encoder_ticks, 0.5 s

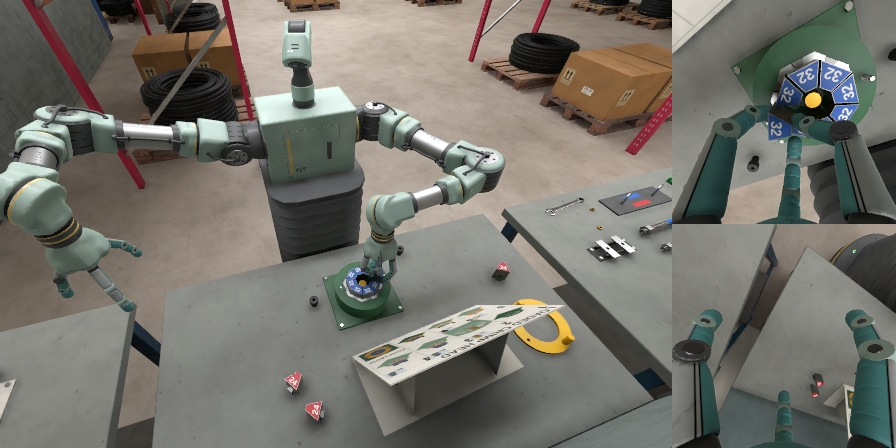R joints -14 112 21 95 -106 114 65, 384 -521 1153, 0 0 -100, 0 100 0, 142, tips 0 -82 147, 71 41 147, -71 41 147. L joints 92 31 -100 122 -126 98 -25, 411 102 957, 5 0 -100, 6 -100 0, 30, tips 0 18 146, 26 -9 151, -24 1 144. Torso joints 405. Base. Camera 860 -168 1702, -65 21 -73, 30 95 0
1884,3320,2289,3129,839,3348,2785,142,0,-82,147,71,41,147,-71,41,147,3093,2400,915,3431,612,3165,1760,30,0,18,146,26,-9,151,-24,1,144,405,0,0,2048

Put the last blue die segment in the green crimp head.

1882,3321,2290,3128,840,3347,2785,142,0,-82,147,71,41,147,-71,41,147,3095,2400,917,3430,614,3165,1758,9,0,0,136,16,4,145,-18,-4,146,406,0,0,2048
